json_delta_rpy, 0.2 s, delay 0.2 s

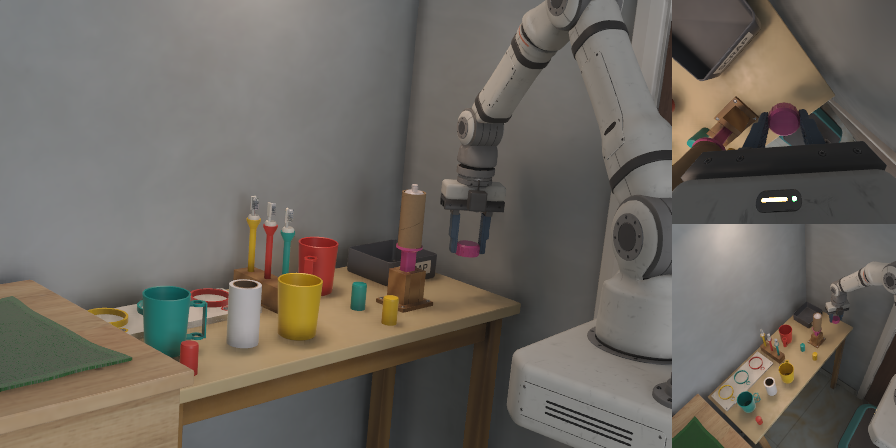R 543 -234 105, 0 0 -100, -66 -75 0, 43. Base. Camera -602 1440 645, 64 -73 -25, -74 -67 7

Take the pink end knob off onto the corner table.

{"arm": {"position": {"x": 0.0, "y": -0.3, "z": -26.5}, "rotation": {"roll": 0.1, "pitch": -0.3, "yaw": -1.2}, "grip": 0.30}}
